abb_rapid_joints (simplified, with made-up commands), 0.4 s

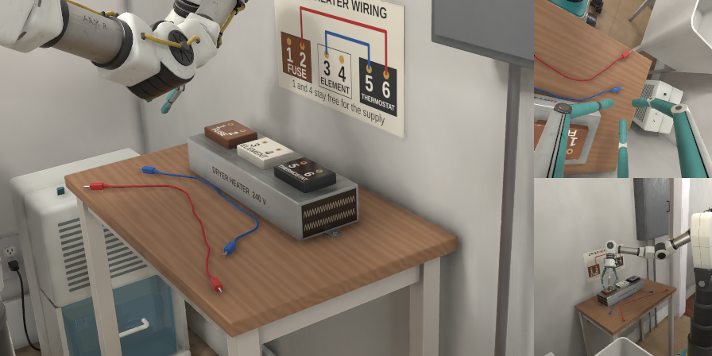R joints 55 -12 -40 52 -130 96 145, 529 259 163, -19 37 -91, 23 92 32, 36, tips 0 -24 200, 21 12 199, -21 12 199. Torso joints 446. Camera -251 -1286 719, 51 77 -40, 82 -57 -6
MoveAbsJ [55.1,-11.6,-40.3,52.0,-129.7,95.5,144.8], v10, fine, tool0;
g_MoveTo 36.0;
Set_thumb [0.0,-24.3,199.8];
Set_index [21.1,12.2,199.4];
Set_middle [-21.1,12.2,199.4];
Set_torso [445.9];

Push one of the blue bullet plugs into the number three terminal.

MoveAbsJ [57.2,-15.4,-37.7,39.6,-128.9,94.1,153.5], v150, fine, tool0;
g_MoveTo 35.7;
Set_thumb [0.0,-23.7,199.6];
Set_index [21.4,11.9,199.7];
Set_middle [-21.4,11.8,199.7];
